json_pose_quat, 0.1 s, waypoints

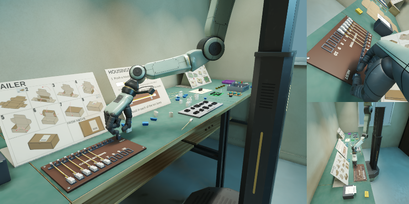R 364 410 816, 0 0 -100, 16 99 0, 5, tips 22 39 128, 24 73 131, 8 52 90, -13 48 80. Base. Camera -208 944 1157, 57 -78 -26, -81 -59 -2
{"arm": {"position": [0.364, 0.410, 0.816], "rotation": [0.002, 0.080, 0.997, 0.000], "gripper": 0.005, "thumb": [0.022, 0.039, 0.128], "index": [0.024, 0.073, 0.131], "middle": [0.008, 0.052, 0.090], "ring": [-0.013, 0.048, 0.080]}, "base": [0.000, 0.000, 0.000]}

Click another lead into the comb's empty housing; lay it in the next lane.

{"arm": {"position": [0.309, 0.329, 0.820], "rotation": [0.000, -0.226, 0.974, 0.003], "gripper": 0.006, "index": [0.023, 0.073, 0.131]}, "base": [0.000, 0.000, -0.001]}
